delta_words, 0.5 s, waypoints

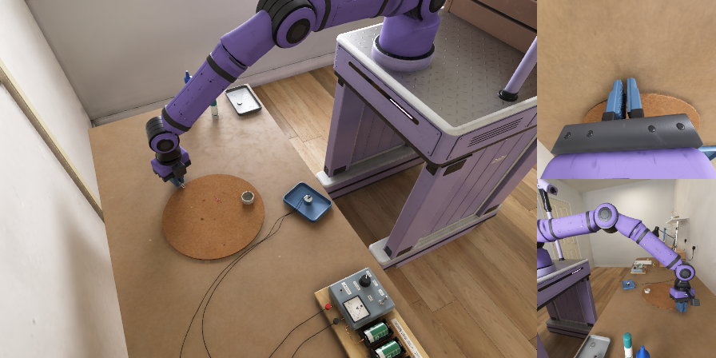R -295 785 657, -5 100 4, 68 0 73, 7. Camera 810, -2 77 64, 100 2 0

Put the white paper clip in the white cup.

R right 66 up 52 near 19 tipaway 5 tipleft 6 close 2
